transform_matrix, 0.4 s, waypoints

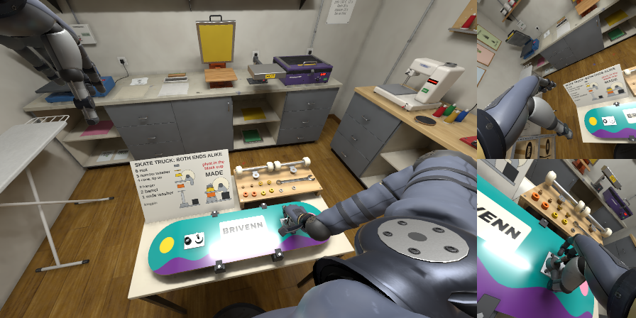R 324 -377 923, 4 -1 -100, 95 -30 4, 21, tips 16 22 107, 17 71 108, 6 44 65, -10 42 58, -22 41 53. L 468 48 1504, 0 0 -100, -100 0 0, 96, tips 15 12 123, 21 -106 124, 4 -106 125, -13 -107 122, -28 -104 102. Base. Camera 123 -38 1630, 64 -33 -70, -46 -89 0
right matrix: 0.296 0.954 0.038 0.324 0.955 -0.296 -0.012 -0.377 0.000 0.040 -0.999 0.923; gripper: 0.021; thumb: 0.016 0.022 0.107; index: 0.017 0.071 0.108; middle: 0.006 0.044 0.065; ring: -0.010 0.042 0.058; little: -0.022 0.041 0.053
left matrix: 0.001 -1.000 -0.001 0.468 -1.000 -0.001 -0.001 0.048 0.001 0.001 -1.000 1.504; gripper: 0.096; thumb: 0.015 0.012 0.123; index: 0.021 -0.106 0.124; middle: 0.004 -0.106 0.125; ring: -0.013 -0.107 0.122; little: -0.028 -0.104 0.102
base: 0.000 0.000 0.000

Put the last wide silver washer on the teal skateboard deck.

right matrix: 0.296 0.955 0.038 0.324 0.955 -0.295 -0.013 -0.377 -0.001 0.040 -0.999 0.929; thumb: 0.016 0.022 0.106; index: 0.016 0.071 0.108; middle: 0.005 0.045 0.078; ring: -0.010 0.040 0.064; little: -0.022 0.040 0.058
